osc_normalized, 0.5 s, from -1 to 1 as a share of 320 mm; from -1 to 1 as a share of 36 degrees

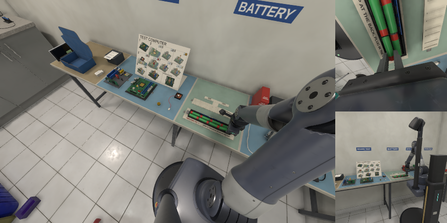R 432 54 838, 15 -6 -99, 98 17 14, 17. Base. Head 36 58. Camera -3 194 1480, 43 31 -85, 59 -81 0

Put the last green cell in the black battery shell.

[0.002, 0.003, -0.003, 0.000, 0.000, 0.000, 0.42, 0.000, 0.000, 0.000, 0.000, 0.000]
